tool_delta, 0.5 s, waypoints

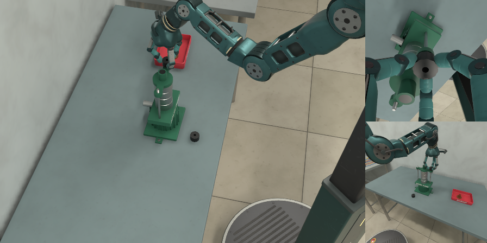R -51 1107 1102, 0 100 0, 98 0 -22, 26, tips 0 -22 151, 18 10 150, -18 10 150. Base. Camera 1363, 0 79 61, 100 0 0

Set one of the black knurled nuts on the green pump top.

R501499502499500436508t500495500i504502500m496502500 B499500500
